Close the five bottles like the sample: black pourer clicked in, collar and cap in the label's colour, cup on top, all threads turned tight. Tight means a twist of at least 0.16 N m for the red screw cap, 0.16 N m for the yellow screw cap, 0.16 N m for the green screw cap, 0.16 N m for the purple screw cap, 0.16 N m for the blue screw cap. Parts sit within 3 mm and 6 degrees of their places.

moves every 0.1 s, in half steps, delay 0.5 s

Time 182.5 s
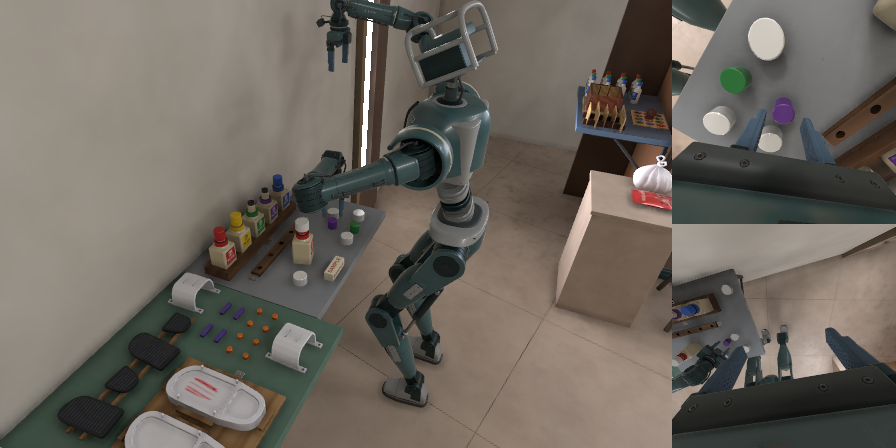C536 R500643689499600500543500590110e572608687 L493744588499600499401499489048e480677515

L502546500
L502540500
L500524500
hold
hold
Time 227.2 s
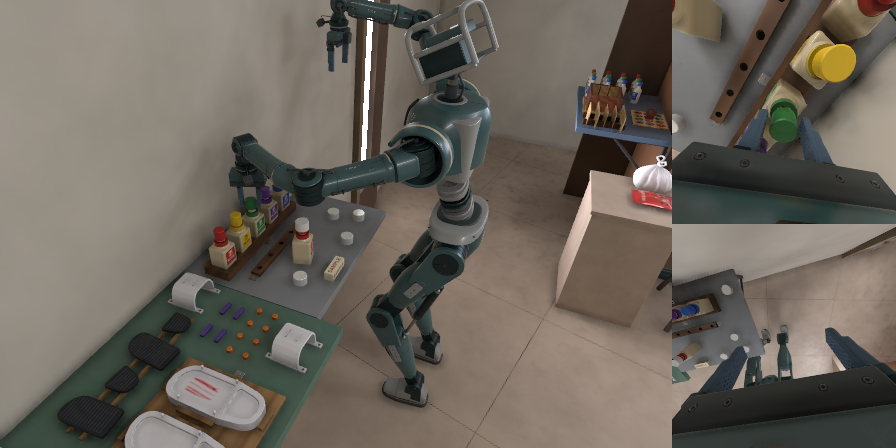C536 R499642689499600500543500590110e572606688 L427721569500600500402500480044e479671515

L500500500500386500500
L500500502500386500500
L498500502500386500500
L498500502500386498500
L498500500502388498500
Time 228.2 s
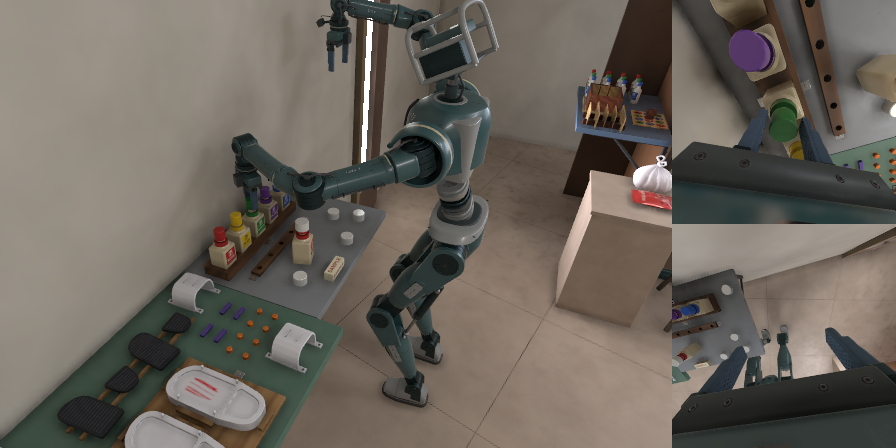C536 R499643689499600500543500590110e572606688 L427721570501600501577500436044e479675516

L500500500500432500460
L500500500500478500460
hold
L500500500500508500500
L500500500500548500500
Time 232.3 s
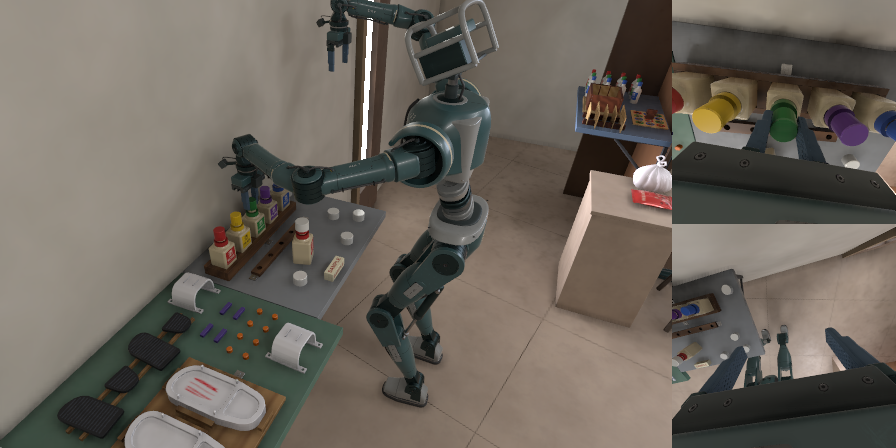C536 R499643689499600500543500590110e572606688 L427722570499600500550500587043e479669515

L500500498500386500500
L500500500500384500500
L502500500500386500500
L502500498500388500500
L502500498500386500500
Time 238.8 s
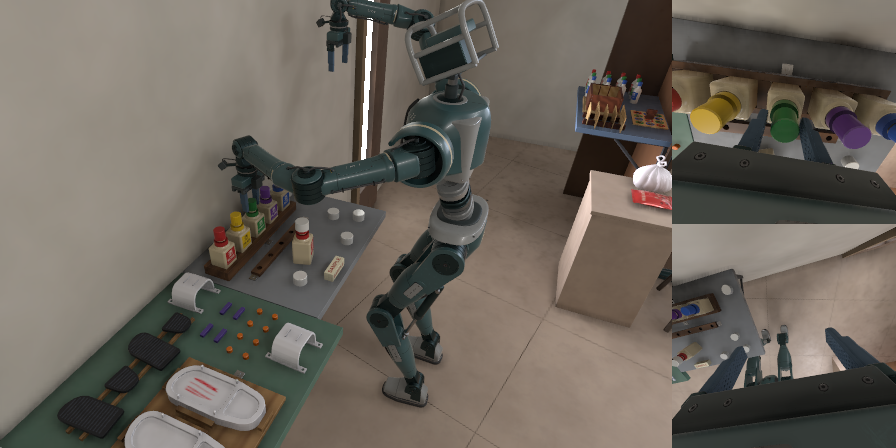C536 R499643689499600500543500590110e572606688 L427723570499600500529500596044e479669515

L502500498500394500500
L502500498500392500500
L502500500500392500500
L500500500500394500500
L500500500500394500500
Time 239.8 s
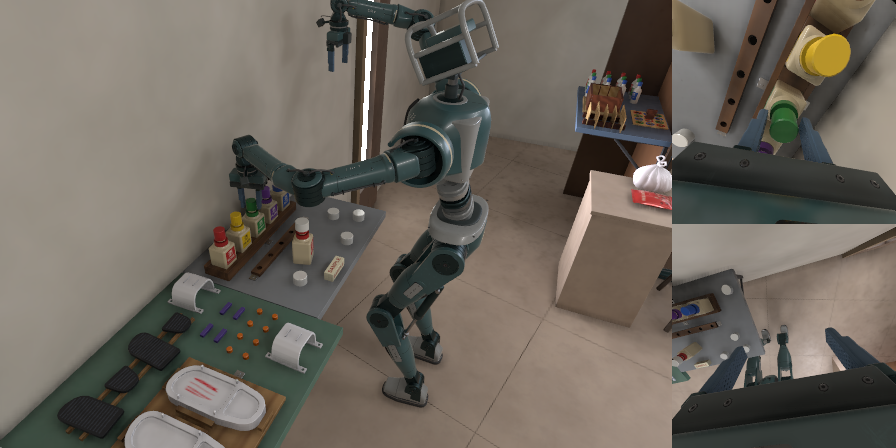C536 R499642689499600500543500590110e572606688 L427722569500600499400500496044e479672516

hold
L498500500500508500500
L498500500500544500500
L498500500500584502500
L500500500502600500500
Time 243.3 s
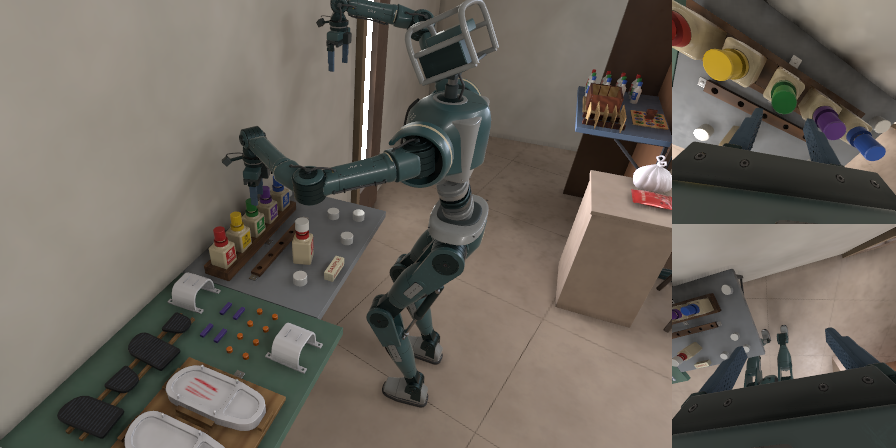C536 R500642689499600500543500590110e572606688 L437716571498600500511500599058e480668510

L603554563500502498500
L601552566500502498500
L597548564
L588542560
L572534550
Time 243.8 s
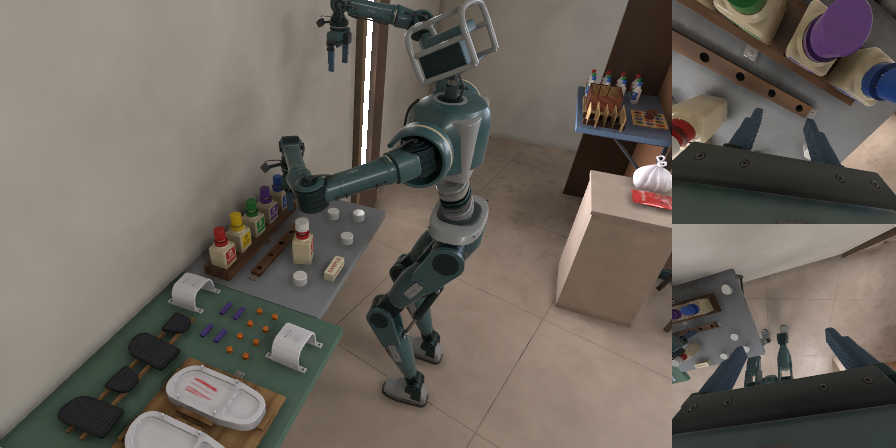C536 R500643689499600500543500590110e572606687 L465731585498600500513500599058e481675512

L548522533
L529514520
L513508508
L505506503
hold
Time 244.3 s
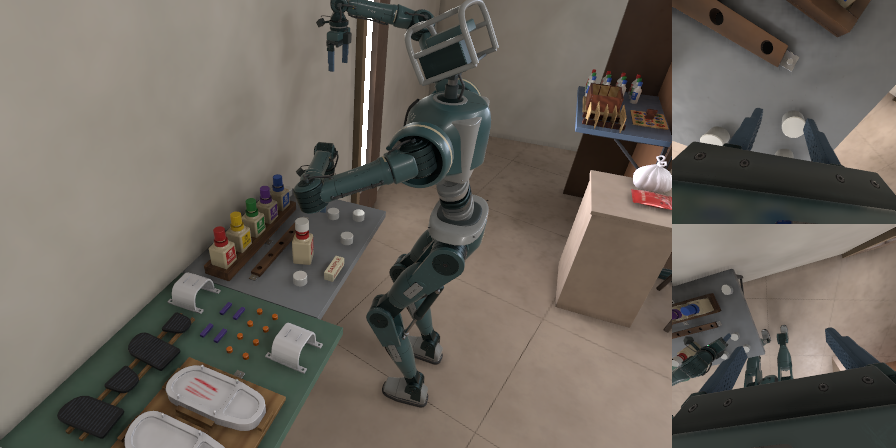C536 R499642689499600500543500590110e572606687 L491744602498600500514501599058e480684528

hold
hold
L500518500500502500500
L500536500
L500540500
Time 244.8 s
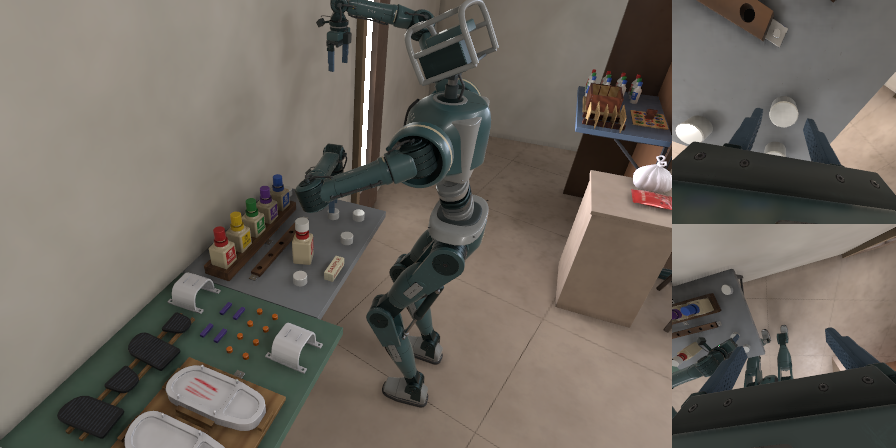C536 R499642689499600500543500590110e572606687 L494745604498600500514501599058e481687531

L500532500
L500518500
L500506500
hold
L500500500500500500481
hold
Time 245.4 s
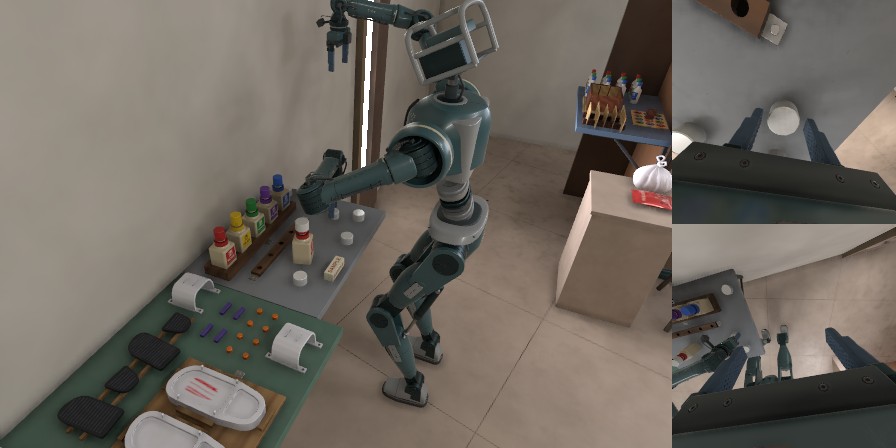C536 R499643689499600500543500590110e572606688 L494752604498600500515501599058e482690531

hold
hold
hold
hold
hold
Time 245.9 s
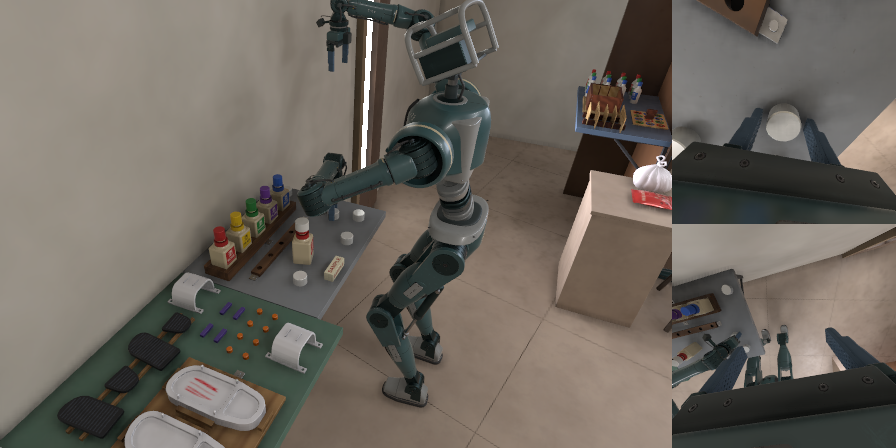C536 R499642689499600500543500590110e572606688 L494754604498600500515501599051e482690531

hold
L500486500
L496470501
L478448501
L458428502
L434416504
L416408507
L408404508
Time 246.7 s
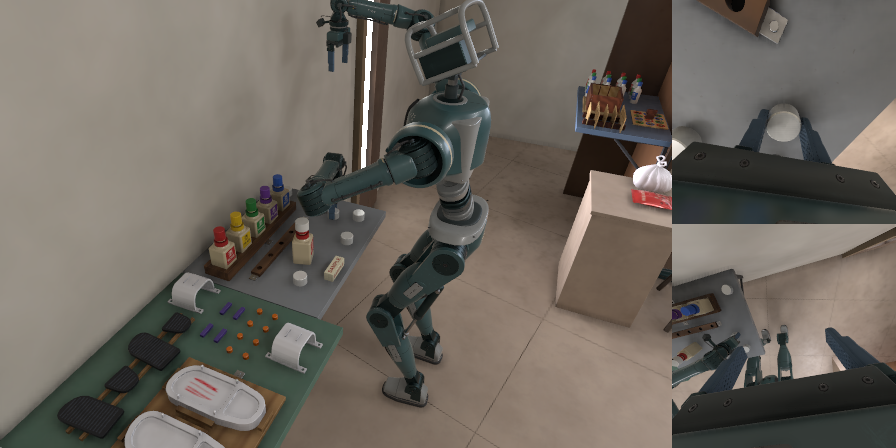C536 R499642689499600500543500590110e572606687 L494751604498600500515501599043e481689531

L404404508
L401410511
L401420513
L403444513500500502500
L413468513
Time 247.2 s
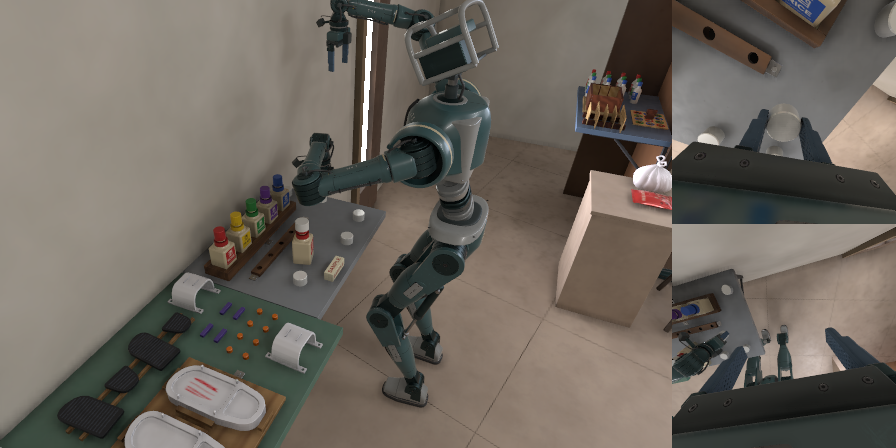C536 R499643689499600500543500590110e572606687 L478730606499600500515500599043e477676531

L437488510
L460498506
L480506503
L494510501
L500510500
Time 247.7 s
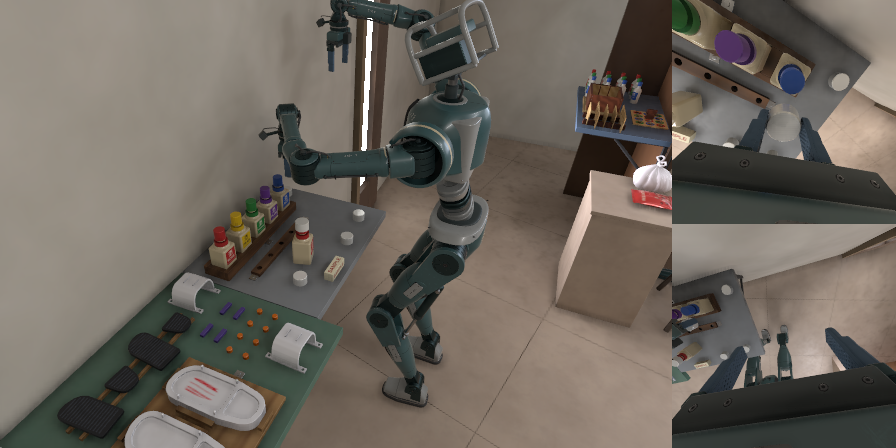C536 R500642689499600500543500590110e572606687 L451709609499600500515500599043e476665539

L502508500
hold
L500504500
hold
hold
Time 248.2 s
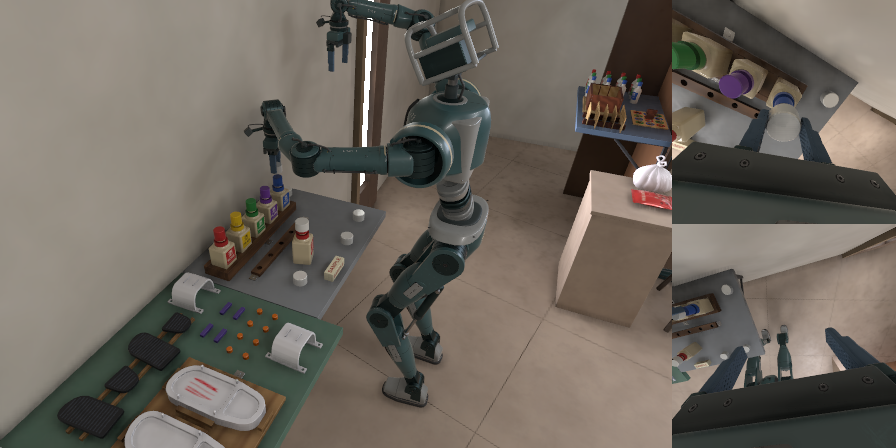C536 R499642689499600500543500590110e572606687 L444710610498600500515500599043e476664542

hold
L502508502
L502520502
L500530500
L500532500
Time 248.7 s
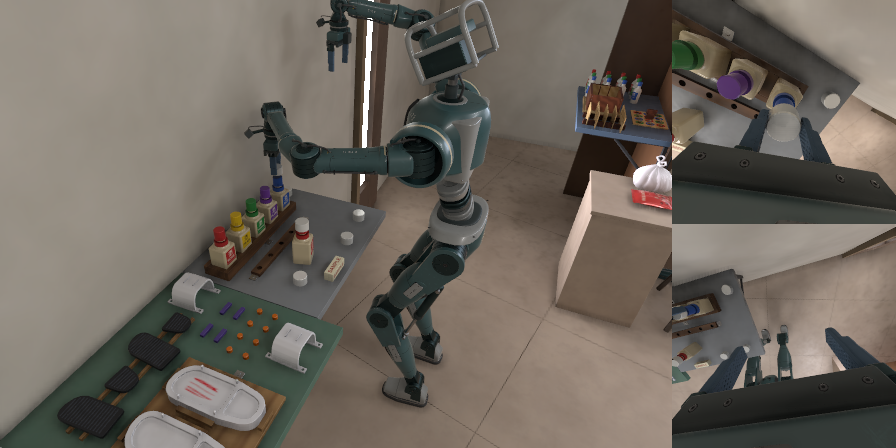C536 R499643689499600500543500590110e572606687 L444711610498600500515500599043e476665542

L500530498
L500524500
L500516500
L500510500500500500513
hold
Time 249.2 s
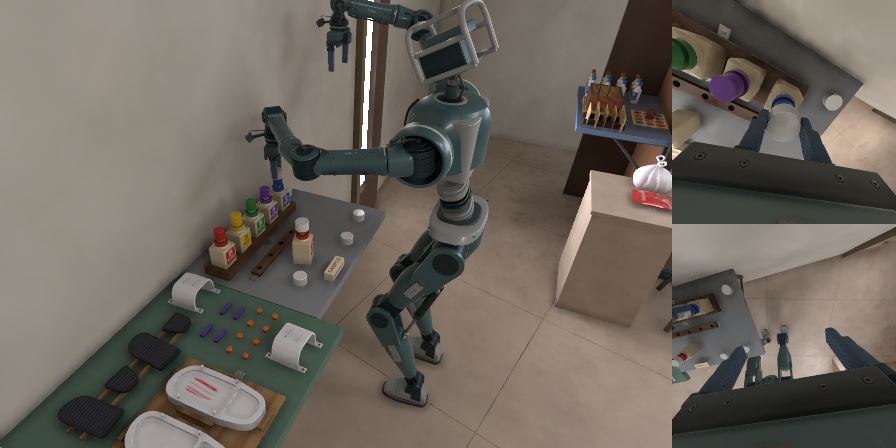C536 R499643689499600500543500590110e572606688 L444716610499600500515500599043e476667542

hold
hold
hold
hold
L500488500
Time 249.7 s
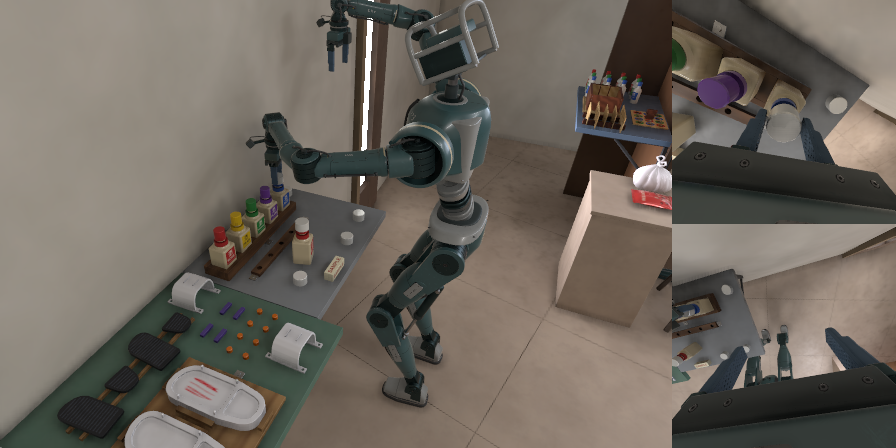C536 R500642689499600500543500590110e572606688 L444720610498600500515500599056e476669542

L502476500
L512468498
L526470496500500500503
L547492493
L571522489
L593540488
L605548488
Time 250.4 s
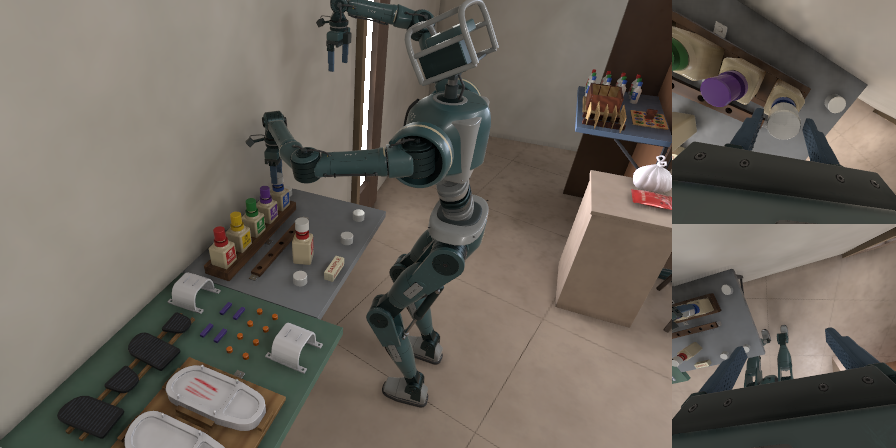C536 R499643689499600500543500590110e572606688 L445716610498600500515500599056e476667541

L614550489
L618552488500500498500
L618552488
L616552491
L616550491
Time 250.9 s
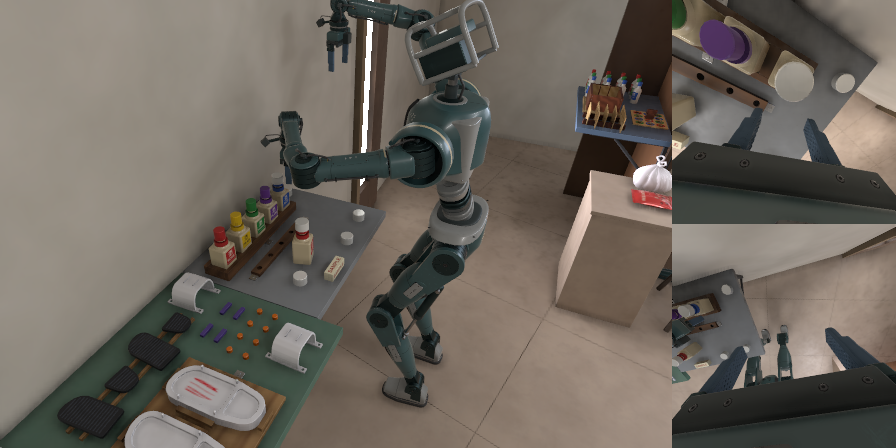C536 R499643689499600500543500590110e572606687 L463720607498600500515500599059e477672533

L614550489
L596542492
L580536494
L554524494
L534514495
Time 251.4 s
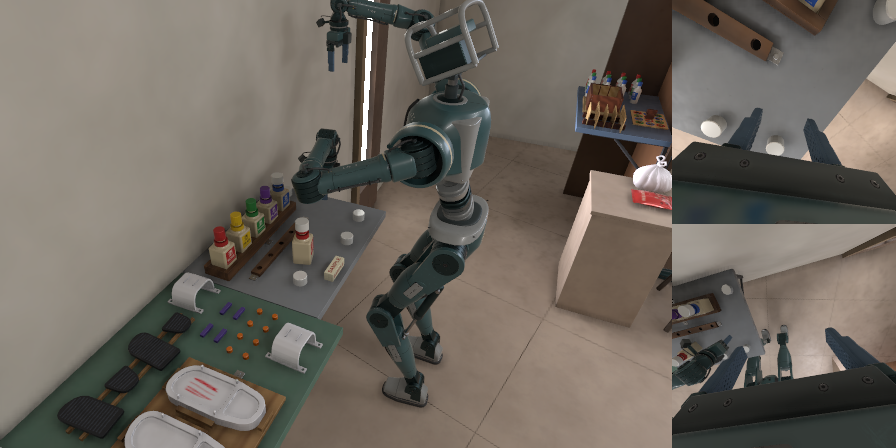C536 R499643689499600500543500590110e572606687 L498736604498600500515500599059e479682532

L516508498
L504506499
hold
hold
hold
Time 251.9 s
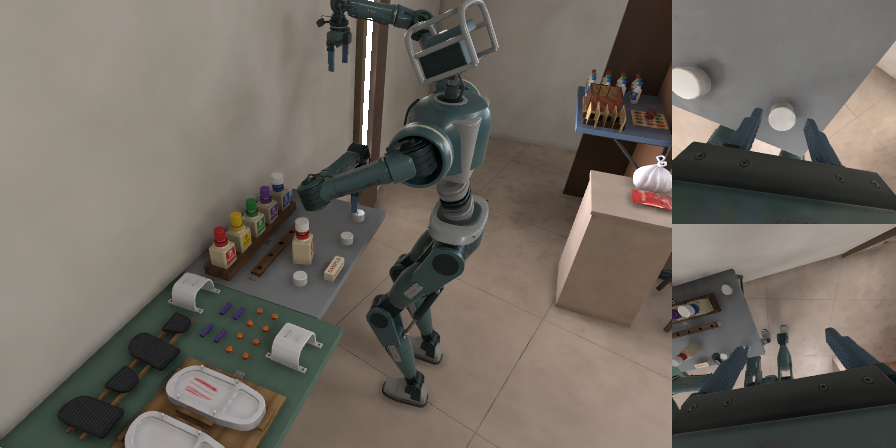C536 R499642689499600500543500590110e572606687 L517745602498600500515500599059e482690536

L500520502
L500538502
L502540500500500498500
L502532500
L500518500
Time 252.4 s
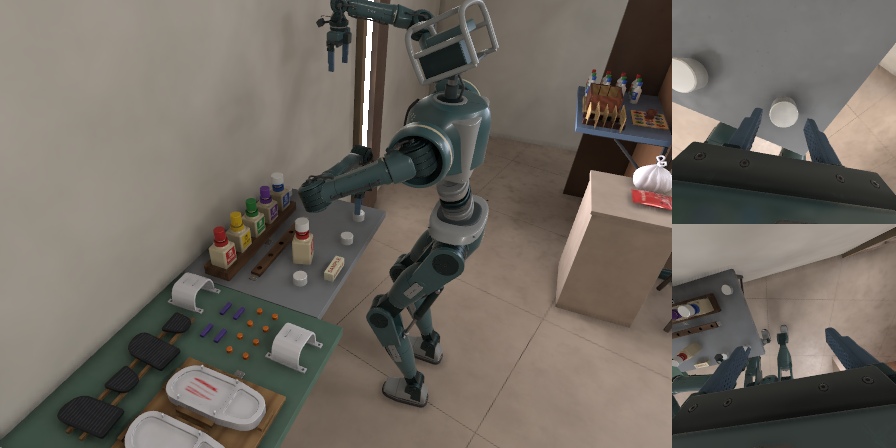C536 R499642689499600500543500590110e572606687 L517746602498600500515500599059e482690536

L500506500
hold
L500500500500500500480
hold
hold
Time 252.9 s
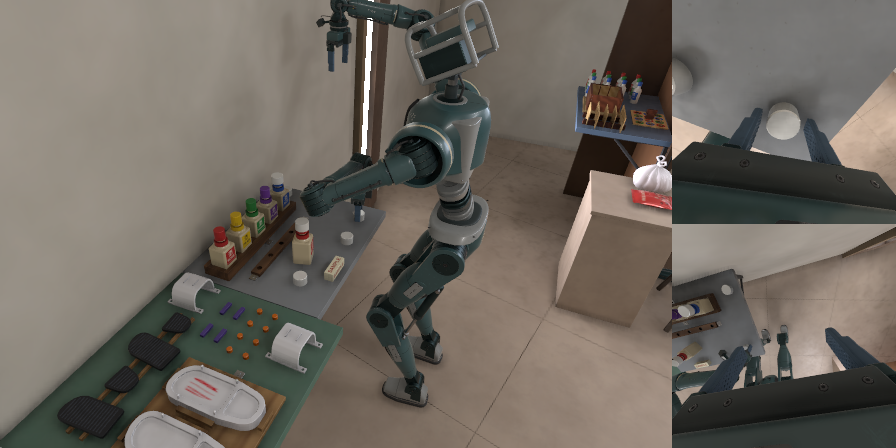C536 R499642689499600500543500590110e572606687 L517754602499600500515500599059e484694536

hold
hold
hold
L500486500
L496472499
L475456496500498500500
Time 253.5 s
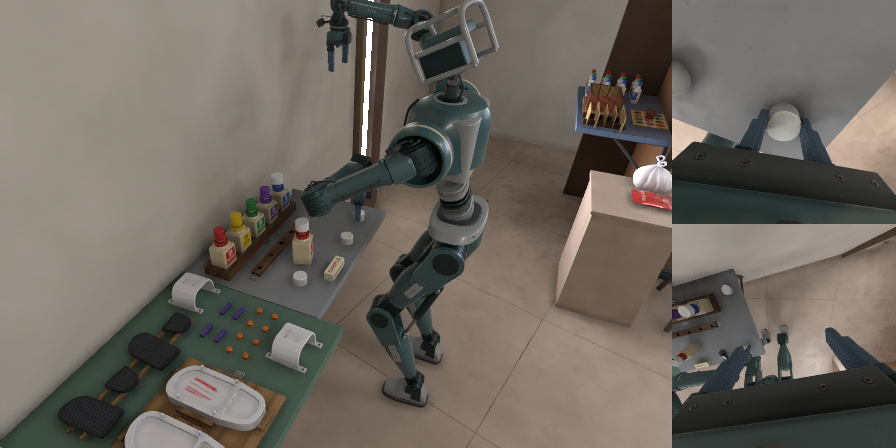C536 R499643689499600500543500590110e572606688 L517754602499600500515500599043e484694536

L450444493500496500500
L421438488500494500500
L398434483500494500500
L390432482500494500500
L386432483500492500500
L388434485500492500500
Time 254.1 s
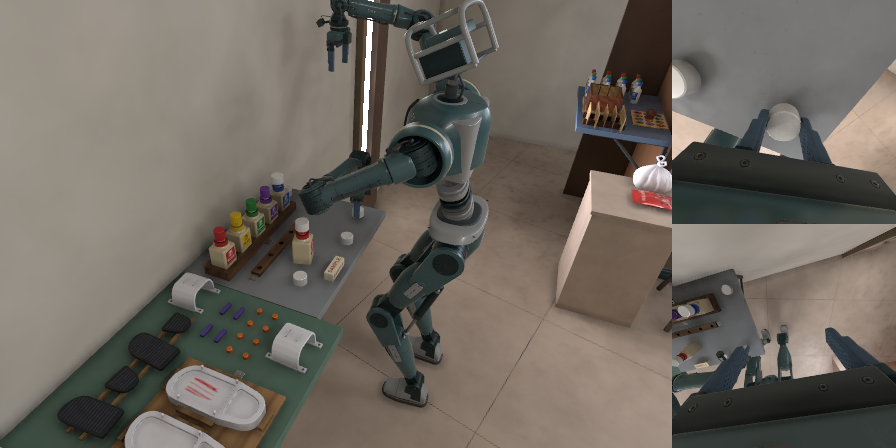C536 R500642689499600500543500590110e572606688 L514747602499600500514500599043e481689533

L384432483500494500500
L384436483498494502500
L384440481498494502500
L382448481
L382458481500496500500
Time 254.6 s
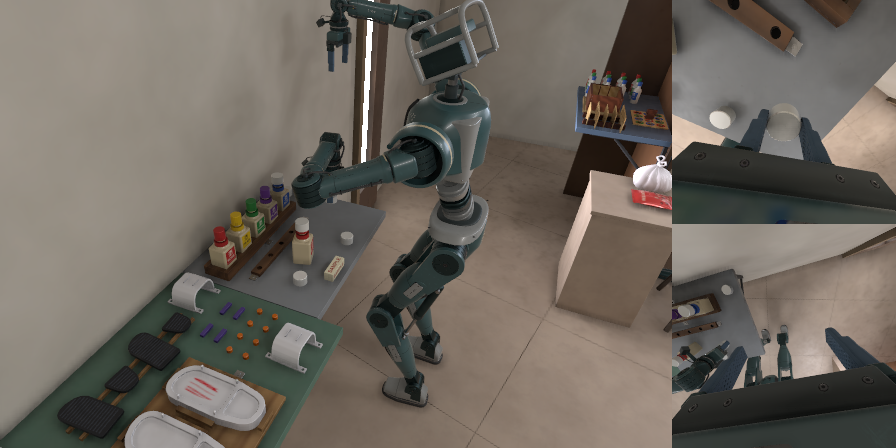C536 R499643689499600500543500590110e572606688 L483726597500600500507500600043e478675522

L392472484
L409486487
L434494492
L461500496
L484506498
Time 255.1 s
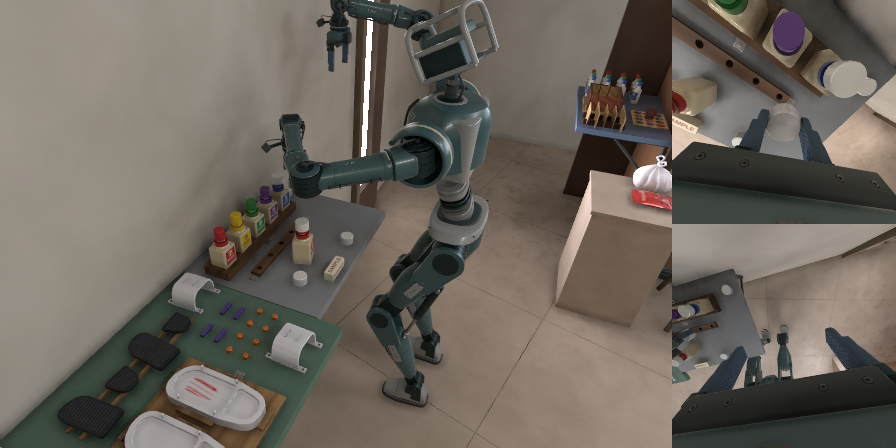C536 R500642689499600500543500590110e572606687 L454712592500600500503500600043e477666522

L496510501
L500510500
L500508502
hold
L502504500
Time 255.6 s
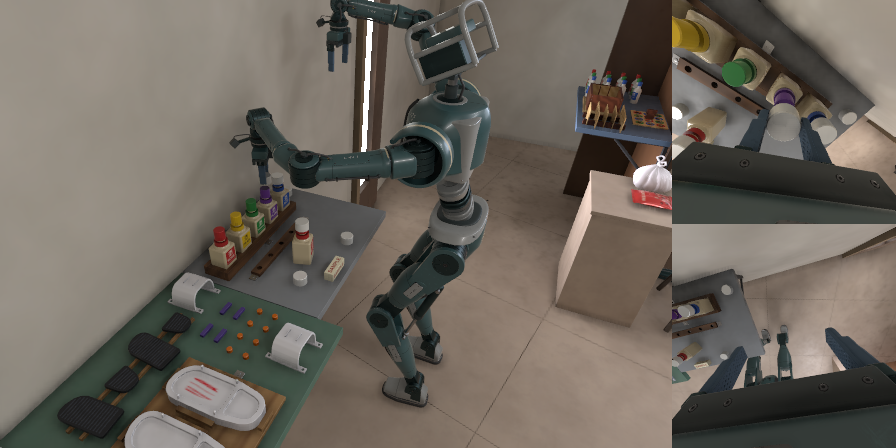C536 R499642689499600500543500590110e572606687 L435708590500600500502500600043e476664527

hold
L500500500
hold
hold
L500510500
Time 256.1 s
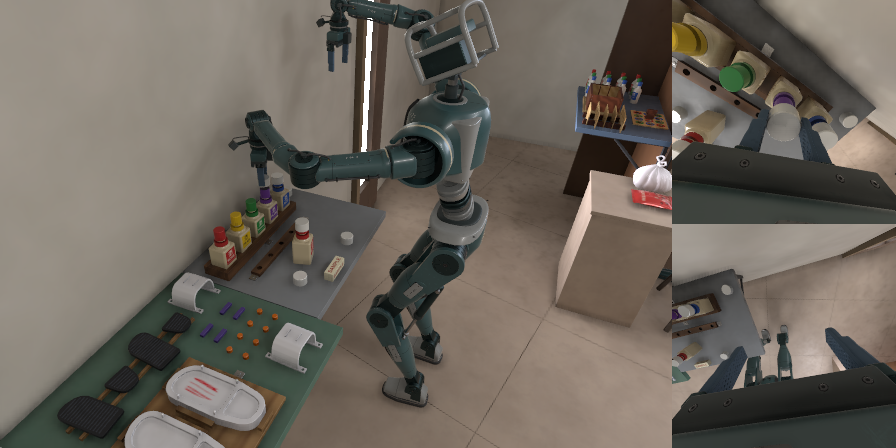C536 R499643689499600500543500590110e572606687 L435710590500600500502500600043e476664527

L500520500
L500528500
L500530500
L500530500
L500524500
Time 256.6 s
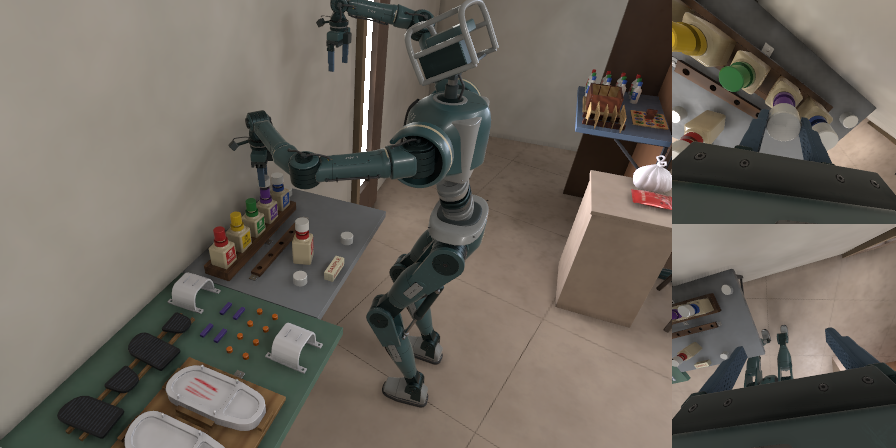C536 R500642689499600500543500590110e572606687 L435712590500600500502500600043e476665527

L500516500
L500510500500500502513
hold
hold
hold
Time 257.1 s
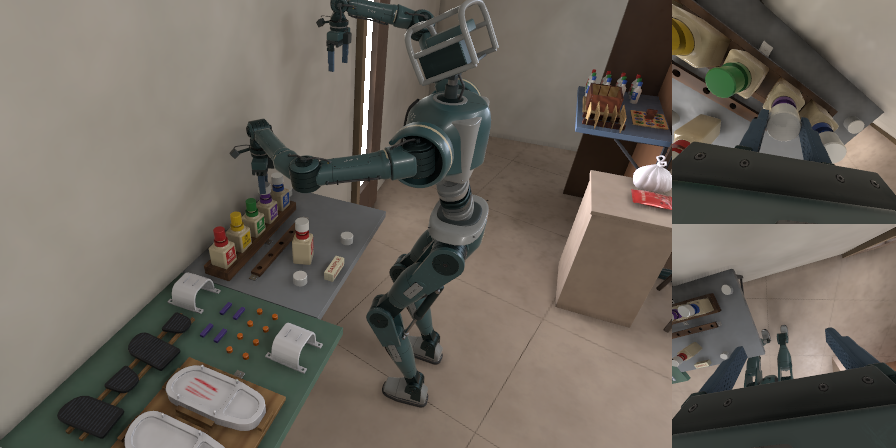C536 R499642689499600500543500590110e572606687 L435719590500600500502500600043e476668527

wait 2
L500488500
L502474502
L509462509500498502500
L519458517501494504503
L536466539499492506500
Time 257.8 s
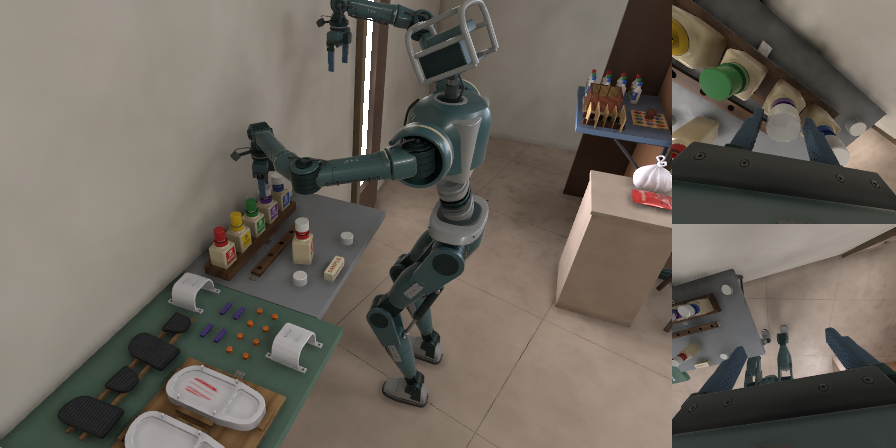C536 R499642689499600500543500590110e572606688 L435720590499600500502500600056e476669527

L553482559500490510500
L566496573500486514500
L567510579498482516500
L557530580498482516500
L536546577498484516500
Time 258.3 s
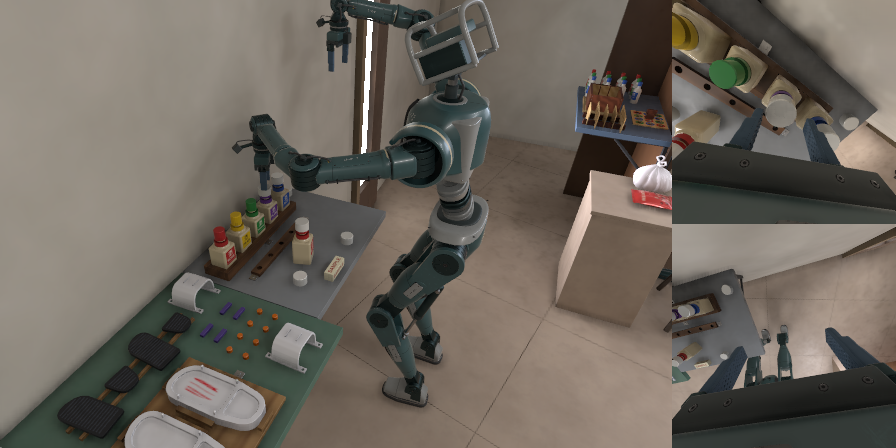C536 R499642689499600500543500590110e572606687 L438712593497600500499500600059e476665528

L512566577498486514500
L492580582498488510500
L478584584499492508500
L472586583499496506500
L470576571501498504500
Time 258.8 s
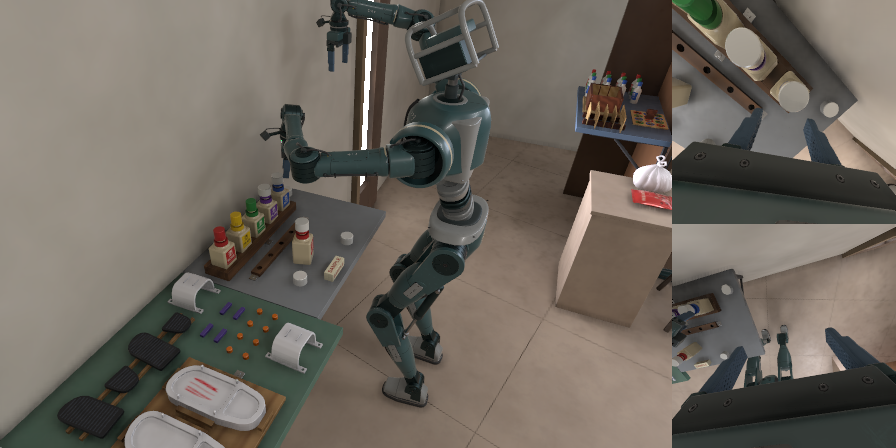C536 R500642689499600500543500590110e572606687 L454715613482598498485500599059e476667543

L474558557500498502500
L481542537
L487524522
L491514509
L496508503
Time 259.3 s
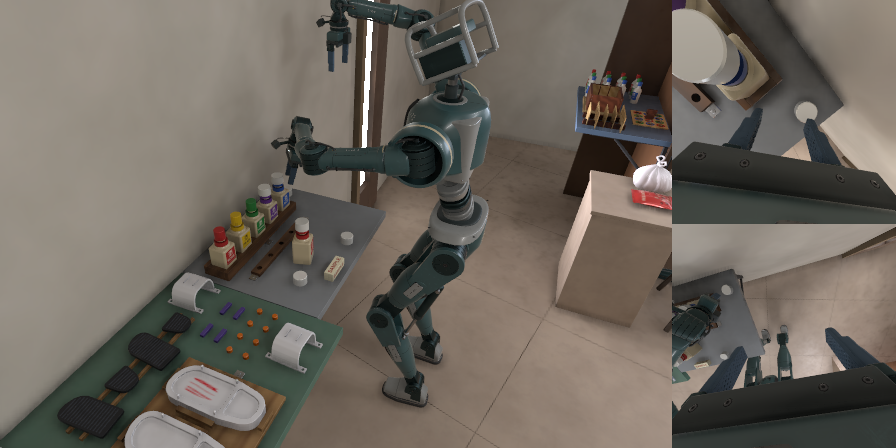C536 R499643689499600500543500590110e572606687 L450738637475596494476500597059e485676569

hold
hold
hold
L500518500
L502536500
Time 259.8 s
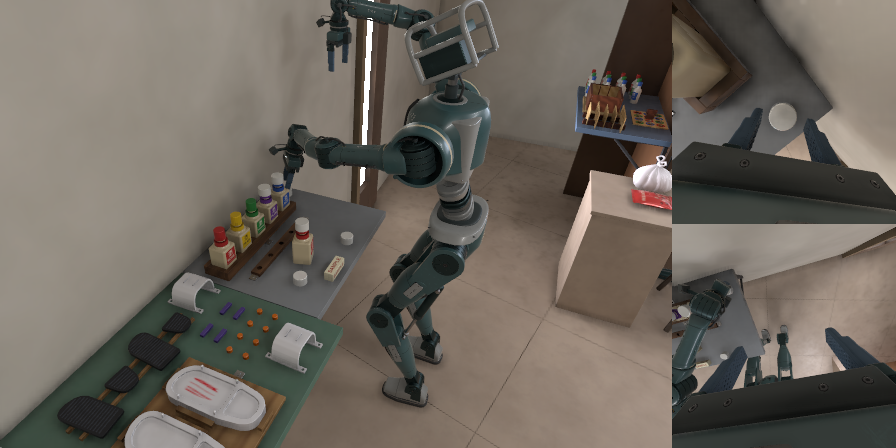C536 R499642689499600500543500590110e572606687 L447745643474596493476500597059e493678580

L502540500500500502500
L500534500
L500518500
hold
L500500500
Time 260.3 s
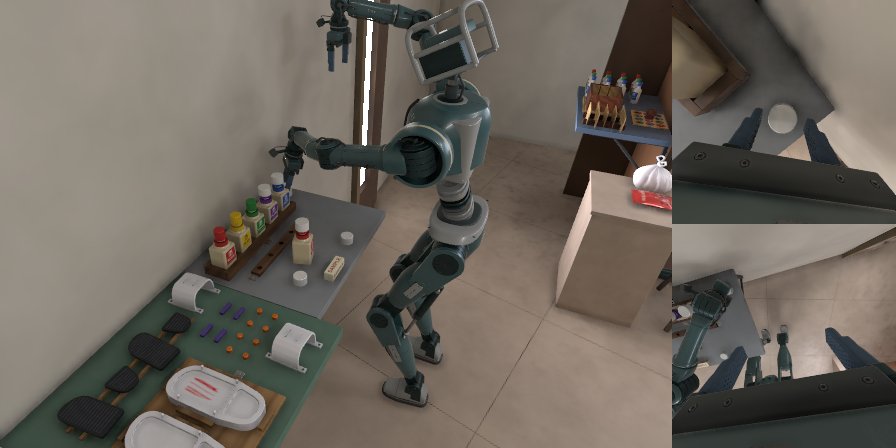C536 R499642689499600500543500590110e572606687 L447749643474596493476500597059e494680581

L500500500500500500481
hold
hold
hold
hold
hold
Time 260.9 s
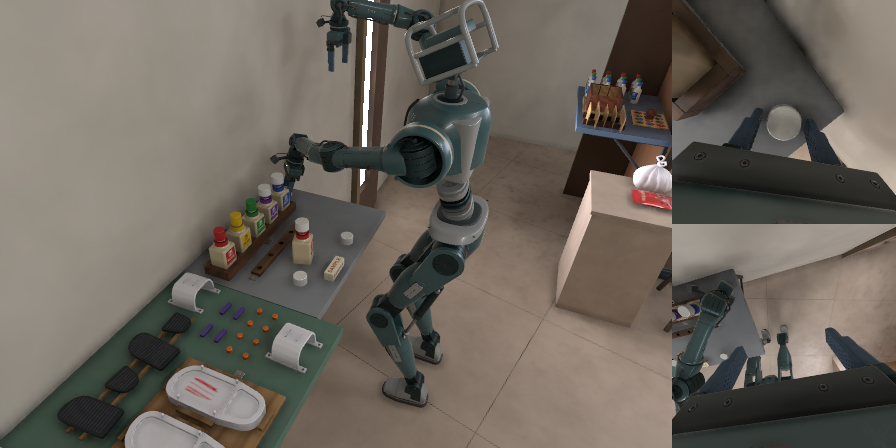C536 R499642689499600500543500590110e572606688 L447753643473596493476500597058e495682582

L500490500500500500496
L500474498
L495450495
L491430491
L476414477
L460404462
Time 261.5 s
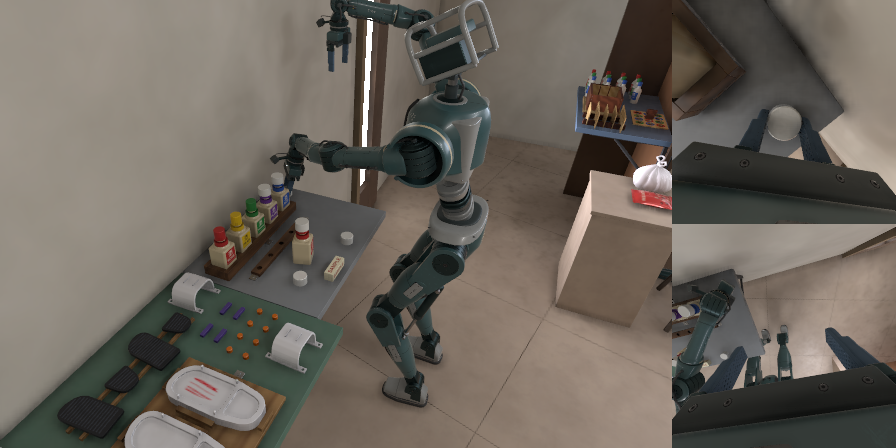C536 R499643689499600500543500590110e572606688 L447753643473596493476500597043e495682581

L451406447
L448410437e467464444
L448418425
L453430414
L462444398
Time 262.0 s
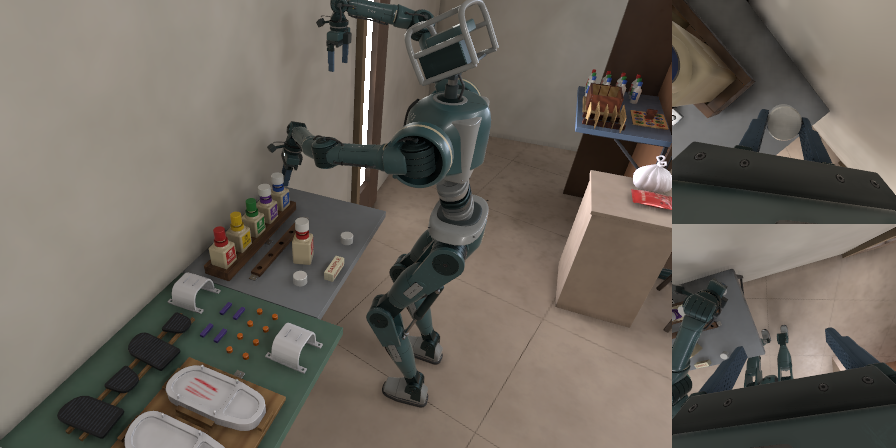C536 R500643689499600500543500590110e572606688 L444735639473596494476500597043e486672573

L473460391
L482474379
L490486378
L494494378
L496498383
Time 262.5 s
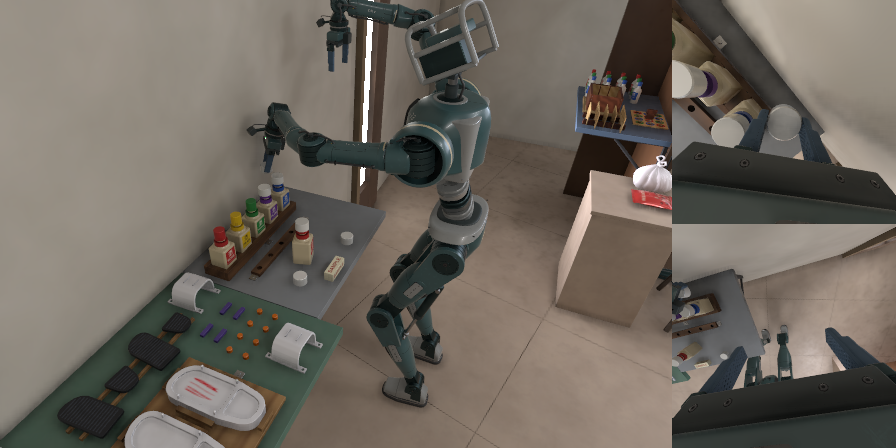C536 R499643689499600500543500590110e572606688 L430713619473596494476499597043e478663552

L499502399
L500504419
L502502443
L501502465
L500506484
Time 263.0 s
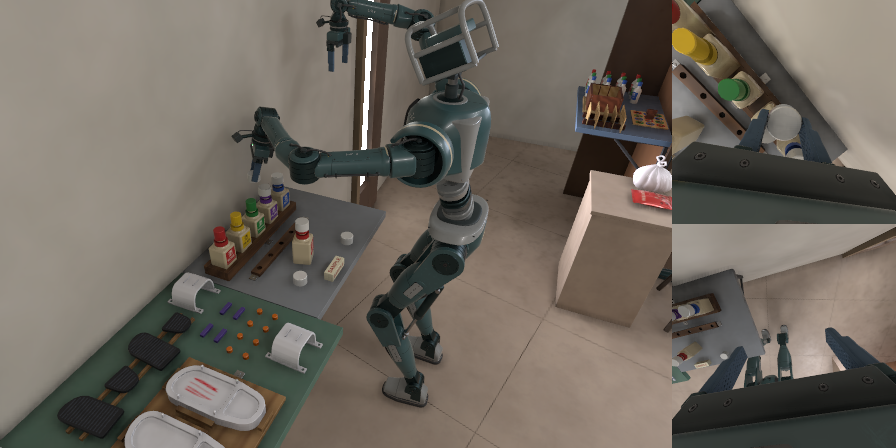C536 R499643689499600500543500590110e572606688 L426708586473596494476499597043e477662521

L499510496
L500508500
L500506500
L500504500
hold
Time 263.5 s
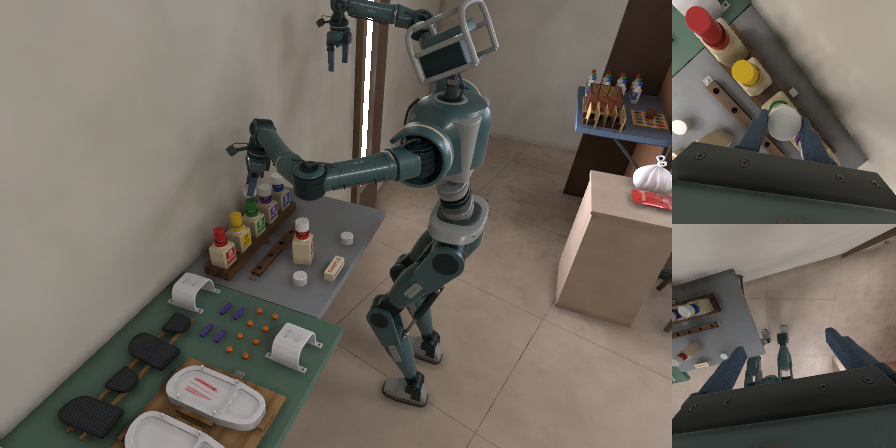C536 R500642689499600500543500590110e572606688 L426708569473596494476500597043e480663509

hold
L498510502
L498520502
L500530502
L500534500
